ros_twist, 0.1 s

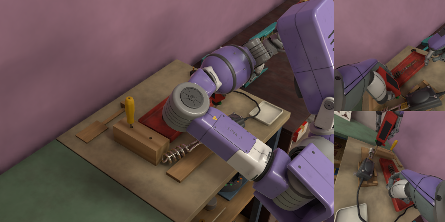R 488 -262 984, 0 0 -100, 61 80 0, 0, tips 33 78 94, 29 110 121, 6 40 64, -10 37 59. L 470 -43 1084, 5 0 -100, -100 8 -5, 35, tips 10 -23 124, 27 -72 125, 4 -75 126, -14 -64 121. Base. Camera -154 909 1926, 51 -57 -64, -74 -68 2

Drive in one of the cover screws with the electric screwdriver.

right_twist: {linear: {x: 0.000, y: 0.000, z: 0.000}, angular: {x: 0.00, y: 0.00, z: 0.00}}
right_gripper: {position: 0.000}
right_thumb: {thumb_x: 0.000, thumb_y: 0.000, thumb_z: 0.000}
right_index: {index_x: 0.000, index_y: 0.000, index_z: 0.000}
right_middle: {middle_x: 0.000, middle_y: 0.000, middle_z: 0.000}
right_ring: {ring_x: 0.000, ring_y: 0.000, ring_z: 0.000}
left_twist: {linear: {x: -0.061, y: -0.008, z: -0.006}, angular: {x: 0.03, y: 0.00, z: -0.63}}
left_gripper: {position: 0.019}
left_thumb: {thumb_x: 0.000, thumb_y: 0.000, thumb_z: 0.000}
left_index: {index_x: 0.000, index_y: 0.000, index_z: 0.000}
left_middle: {middle_x: 0.000, middle_y: 0.000, middle_z: 0.000}
left_ring: {ring_x: 0.000, ring_y: 0.000, ring_z: 0.000}
cmd_vel: {linear: {x: 0.000, y: 0.000}, angular: {z: 0.00}}
